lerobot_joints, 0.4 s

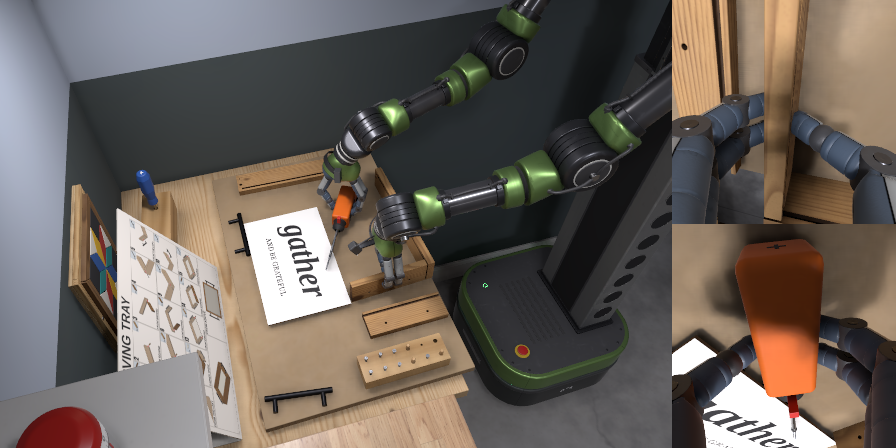R joints -12 27 55 -22 -50 -125, 679 -103 901, 4 19 -98, -87 49 6, 35, tips 0 -25 144, 12 27 146, -12 27 146. L joints -6 33 49 29 -80 91, 649 136 914, 0 19 -98, 0 -98 -19, 8, tips 0 11 142, 12 -14 147, -12 -14 147. Torso joints 784. Base. Camera 940 790 1951, -17 -62 -77, -96 29 -3
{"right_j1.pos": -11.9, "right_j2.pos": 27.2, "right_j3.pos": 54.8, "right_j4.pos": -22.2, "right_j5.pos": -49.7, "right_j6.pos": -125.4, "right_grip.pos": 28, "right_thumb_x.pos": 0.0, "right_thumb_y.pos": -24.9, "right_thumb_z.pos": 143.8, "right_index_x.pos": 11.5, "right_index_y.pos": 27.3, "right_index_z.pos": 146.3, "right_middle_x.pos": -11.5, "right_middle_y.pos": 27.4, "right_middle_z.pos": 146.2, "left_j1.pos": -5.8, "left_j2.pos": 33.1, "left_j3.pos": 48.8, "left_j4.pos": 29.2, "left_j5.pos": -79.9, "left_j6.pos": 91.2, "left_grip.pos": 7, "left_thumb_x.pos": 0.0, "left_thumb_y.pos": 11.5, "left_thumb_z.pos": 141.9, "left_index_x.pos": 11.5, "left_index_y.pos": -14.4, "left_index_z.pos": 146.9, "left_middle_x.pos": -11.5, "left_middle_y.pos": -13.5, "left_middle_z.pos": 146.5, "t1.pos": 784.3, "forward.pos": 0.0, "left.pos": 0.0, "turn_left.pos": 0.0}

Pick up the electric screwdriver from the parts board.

{"right_j1.pos": -11.9, "right_j2.pos": 27.4, "right_j3.pos": 54.8, "right_j4.pos": -22.2, "right_j5.pos": -49.8, "right_j6.pos": -125.4, "right_grip.pos": 16, "right_thumb_x.pos": 0.0, "right_thumb_y.pos": 9.8, "right_thumb_z.pos": 126.9, "right_index_x.pos": 11.5, "right_index_y.pos": -4.7, "right_index_z.pos": 133.8, "right_middle_x.pos": -11.5, "right_middle_y.pos": -4.6, "right_middle_z.pos": 133.2, "left_j1.pos": -5.7, "left_j2.pos": 33.4, "left_j3.pos": 47.1, "left_j4.pos": 29.2, "left_j5.pos": -79.0, "left_j6.pos": 90.4, "left_grip.pos": 0, "left_thumb_x.pos": 0.0, "left_thumb_y.pos": -17.8, "left_thumb_z.pos": 124.3, "left_index_x.pos": 11.5, "left_index_y.pos": 16.5, "left_index_z.pos": 130.6, "left_middle_x.pos": -11.5, "left_middle_y.pos": 16.3, "left_middle_z.pos": 131.1, "t1.pos": 784.0, "forward.pos": -0.1, "left.pos": 0.0, "turn_left.pos": 0.0}
